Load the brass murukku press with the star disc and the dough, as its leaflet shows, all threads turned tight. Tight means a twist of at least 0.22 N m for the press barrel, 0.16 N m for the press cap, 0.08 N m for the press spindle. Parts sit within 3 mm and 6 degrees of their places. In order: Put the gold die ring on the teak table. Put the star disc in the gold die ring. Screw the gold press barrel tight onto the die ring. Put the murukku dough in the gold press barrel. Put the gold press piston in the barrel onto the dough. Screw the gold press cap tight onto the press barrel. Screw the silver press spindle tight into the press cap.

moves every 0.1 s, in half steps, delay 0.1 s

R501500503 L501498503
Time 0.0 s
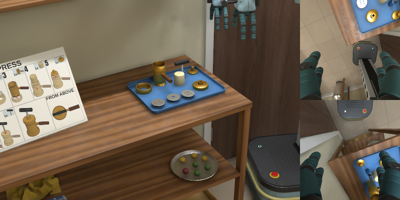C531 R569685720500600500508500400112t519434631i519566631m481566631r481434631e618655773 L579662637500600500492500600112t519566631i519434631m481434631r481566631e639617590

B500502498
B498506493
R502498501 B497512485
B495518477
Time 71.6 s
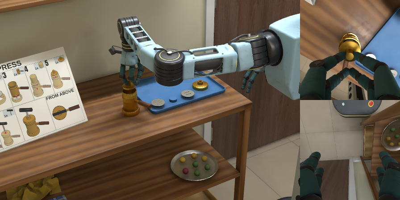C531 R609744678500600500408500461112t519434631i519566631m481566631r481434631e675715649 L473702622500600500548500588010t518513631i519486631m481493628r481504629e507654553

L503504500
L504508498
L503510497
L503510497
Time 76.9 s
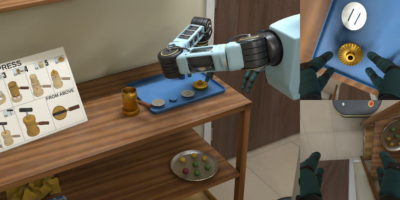C531 R609744678500600500408500461112t519434631i519566631m481566631r481434631e674716649 L543722666500600499419501559066t519541631i519459631m481459631r481541631e512672597

L501542498
L501540498
L501538498
L501530498
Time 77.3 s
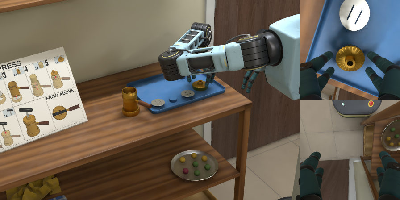C531 R609744678500600500408500461112t519434631i519566631m481566631r481434631e674716649 L543729666500600499419501559066t519541631i519459631m481459631r481541631e512674596

L501520498t500494500i500505500m500506500r500494500
L503512500t500488500i500511500m500512500r500488500
Li500511500r500488500
Lt500495499i500509499m500510499r500490499
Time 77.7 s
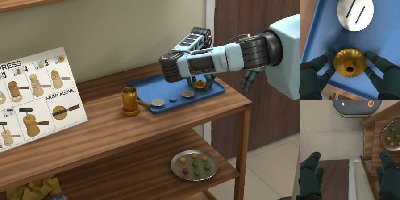C531 R609744678500600500408500461112t519434631i519566631m481566631r481434631e674716649 L543733666500600499419501559058t519536631i519462631m481463631r481537631e512676596

L503502497t500486497i500524495m500525495r500476495
Lt500476493i500538487m500539487r500461487
Lt500474492i500540485m500541485r500459485
hold
Lt499475493
L501496498
L497470495500496500500
L485442490500490500500
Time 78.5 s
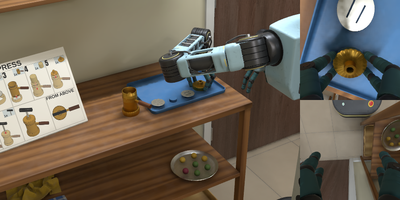C531 R609745678500600500408500461112t519434631i519566631m481566631r481434631e674716649 L543733666500600499419501559051t519533630i519466631m481466631r481534631e512676596

L449422470502470501500
L413418448502448501500
L382426430500430500500
L365434418499422502500
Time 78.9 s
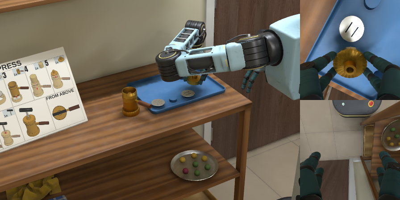C531 R609745678500600500408500461112t519434631i519566631m481566631r481434631e674716649 L534722661500600500410500543051t519533630i519466631m481466631r481534631e509672591

L359440416497416500500
L356444413499414502500
L356444414499414502500
L354444412499414502500
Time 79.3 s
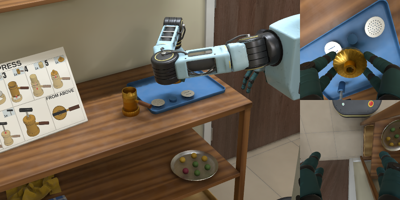C531 R609744678500600500408500461112t519434631i519566631m481566631r481434631e674716649 L512713648500600500400500499051t519533630i519466631m481466631r481534631e505665574

L354446412499414502500
L354452412499414502500
L356462414499414502500
L362476416499420502500
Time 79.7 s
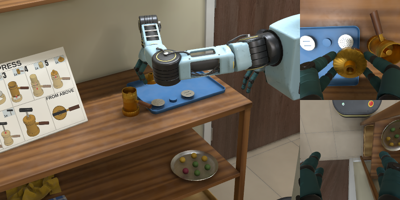C531 R609744678500600500408500461112t519434631i519566631m481566631r481434631e674716649 L488705635500600500411500454051t519533630i519466631m481466631r481534631e505659562

L390498432499436502500
L423518451500456503500
L458522473500474503500
hold
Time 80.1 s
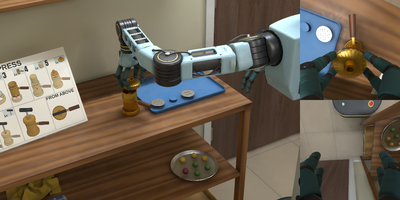C531 R609744678500600500408500461112t519434631i519566631m481566631r481434631e675716649 L471705625501600500432500427051t519533630i519466631m481466631r481534631e506657557

hold
hold
hold
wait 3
L506496499
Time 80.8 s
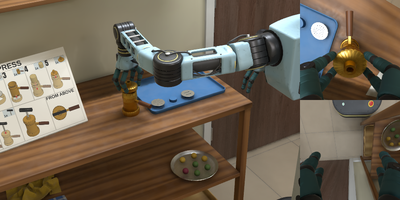C531 R609744678500600500408500461112t519434631i519566631m481566631r481434631e675716649 L469707624500600500435500424051t519533630i519466631m481466631r481534631e506657556

hold
hold
hold
L503498500502500501500
L505500497509500511500
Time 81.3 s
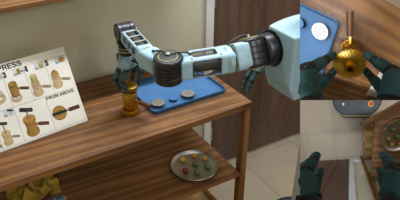C531 R609744678500600500408500461112t519434631i519566631m481566631r481434631e675716649 L470707624500600500435500424051t519533630i519466631m481466631r481534631e506657556

L509502492517500520500
L512504489519500521500
L509506492514500517500
L504506498
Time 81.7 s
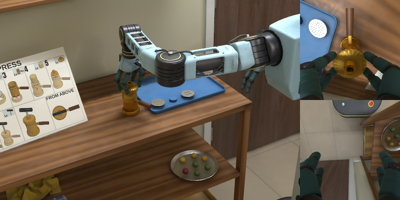C531 R609744678500600500408500461112t519434631i519566631m481566631r481434631e675716649 L470708623491599507435500424051t519533630i519466631m481466631r481534631e508654550

L498504506
L495502506498500496500
L496502505492500491500
L497504503487500484500
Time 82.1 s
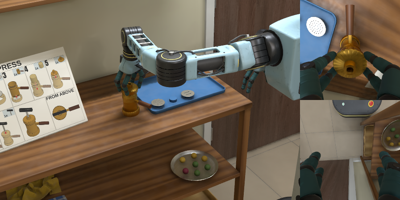C531 R609744678500600500408500461112t519434631i519566631m481566631r481434631e674716649 L470709624489599509435500424051t519533630i519466631m481466631r481534631e508653549

L497506503483500480500
L500508503486500483500i501539485m501540484r501460485
L503510500
L504510498
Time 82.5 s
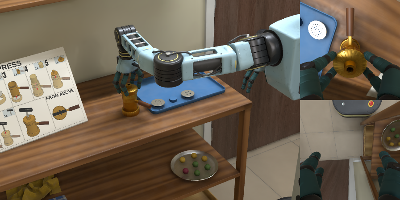C531 R609745678500600500408500461112t519434631i519566631m481566631r481434631e674716649 L469710624499600501435500424051t519533630i519466631m481466631r481534631e506657555

L505510497
L504512498
L503496500
hold
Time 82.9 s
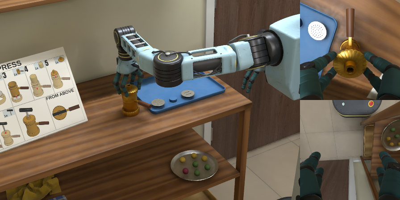C531 R609744678500600500408500461112t519434631i519566631m481566631r481434631e675716649 L469711624500600500435500424051t519533630i519466631m481466631r481534631e506657556

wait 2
L504498498i501539486m501539485r501460485
Li501538486m501539485r501460485
L504500498500504500500i501538486m501539485r501460485
L504504498500514500500i501538486m501540485r501460485
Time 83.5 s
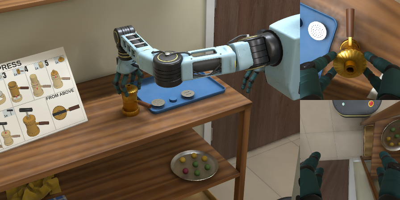C531 R609744678500600500408500461112t519434631i519566631m481566631r481434631e674716649 L469711624500600500435500424051t519533630i519466631m481466631r481534631e506657556

L504508498499536502500i501538486m501540485r501460485
L504508498499576502500i501538486m501539485r501460485
L504508498497614500500i501538486m501539485r501460485
L504508498498640499500i501538486m501539485r501460485
